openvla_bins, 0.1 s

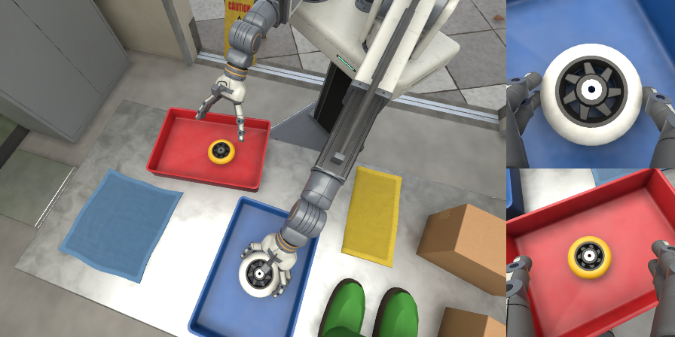R -98 -129 713, -32 79 52, -84 -49 22, 126, tips 0 -76 146, 12 74 147, -12 74 147. L 22 283 648, -38 73 57, -72 -62 32, 107, tips 0 64 146, 12 -61 147, -12 -60 147. Camera 738, -4 -39 -92

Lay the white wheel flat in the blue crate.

128 128 128 128 128 128 255 128 128 128 128 128 128 128 128 128 128 129 129 128 128 128 189 128 135 127 128 122 127 128 122 128
